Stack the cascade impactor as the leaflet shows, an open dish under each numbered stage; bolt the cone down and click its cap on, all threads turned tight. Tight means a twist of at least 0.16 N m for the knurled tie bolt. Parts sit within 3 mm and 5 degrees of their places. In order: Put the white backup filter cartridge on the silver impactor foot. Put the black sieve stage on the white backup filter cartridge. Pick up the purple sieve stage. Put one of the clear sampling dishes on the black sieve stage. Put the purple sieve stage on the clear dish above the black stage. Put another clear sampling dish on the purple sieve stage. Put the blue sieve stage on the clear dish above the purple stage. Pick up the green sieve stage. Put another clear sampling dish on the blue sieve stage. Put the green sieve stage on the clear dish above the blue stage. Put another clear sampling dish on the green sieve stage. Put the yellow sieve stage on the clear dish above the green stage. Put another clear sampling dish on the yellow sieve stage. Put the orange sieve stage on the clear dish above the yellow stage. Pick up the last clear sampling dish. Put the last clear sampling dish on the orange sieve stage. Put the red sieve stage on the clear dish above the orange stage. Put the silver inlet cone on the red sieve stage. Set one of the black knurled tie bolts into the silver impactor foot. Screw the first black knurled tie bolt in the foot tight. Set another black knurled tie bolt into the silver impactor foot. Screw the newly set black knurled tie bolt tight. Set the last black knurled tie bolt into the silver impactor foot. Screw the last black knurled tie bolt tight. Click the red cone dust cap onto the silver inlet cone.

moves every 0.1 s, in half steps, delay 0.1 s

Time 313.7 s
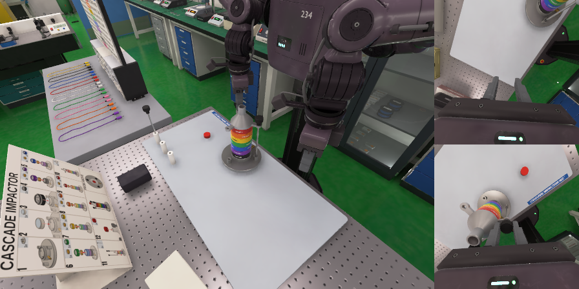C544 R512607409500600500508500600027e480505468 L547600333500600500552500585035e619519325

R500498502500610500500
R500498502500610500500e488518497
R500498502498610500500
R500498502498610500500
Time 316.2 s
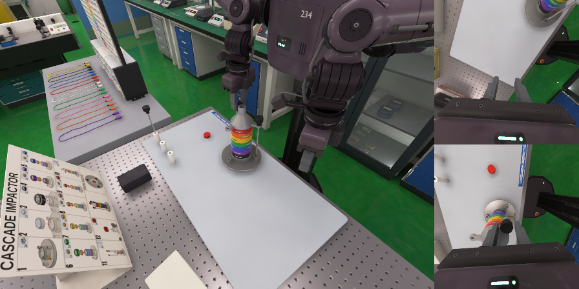C544 R512607408500600500567500574035e477509468 L547600333500600500552500585035e619519325

R501498504500392500500e512480501
R501500504500392500500
R501498502500392500500
R501500502500392500500e517480498
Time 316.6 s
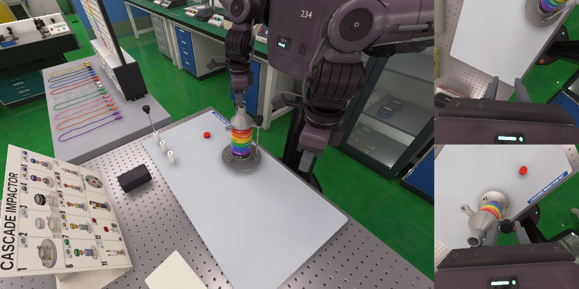C544 R512607409500600500492500600035e480505468 L547600333500600500552500585035e619519325

R500498502500392500500
R499498504500392500500
R501498504500392500500e517480498
R501500502500392500500
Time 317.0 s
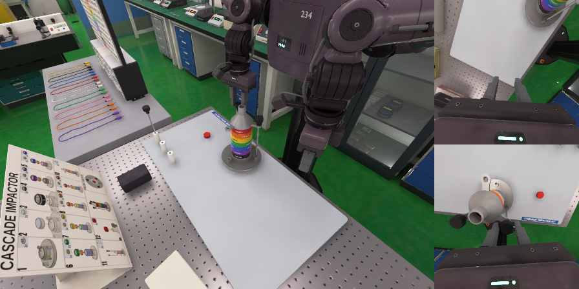C544 R512607409500600500421500562035e484500468 L547600333500600500552500585035e619519325

R501500502500392500500
R501498502498392500500e521478499
R499498504498392500500
R499498504500392500500
